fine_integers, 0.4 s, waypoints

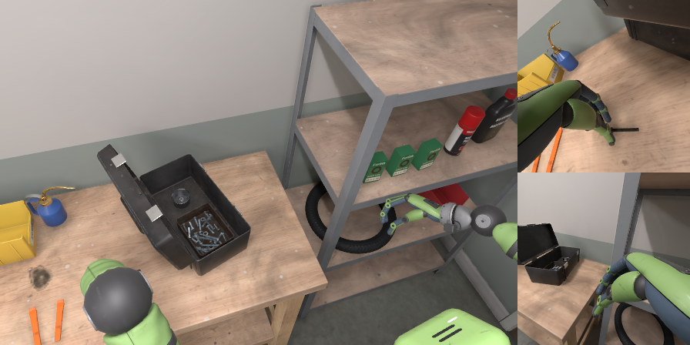R 432 -383 1162, 17 49 -86, 97 9 25, 21, tips 15 23 147, 23 59 143, 6 59 143. L 612 390 919, -8 -2 -100, -98 -20 8, 22, tips 15 -22 147, 23 -59 144, 6 -59 143. Camera 21 234 2094, 58 -28 -76, -36 -93 6
43173,-38267,116171,-18551,-21707,-7390,2097,1510,2300,14663,2297,5870,14334,582,5923,14339,61183,38998,91856,23797,-19503,-773,2187,1504,-2246,14667,2295,-5944,14406,617,-5921,14349

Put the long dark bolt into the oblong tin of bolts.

43154,-38308,116158,-18548,-21704,-7390,2107,1501,2319,14663,2297,5887,14341,585,5929,14335,61231,38962,89513,23764,-19497,-811,2176,1513,-2265,14668,2291,-5939,14409,616,-5940,14358
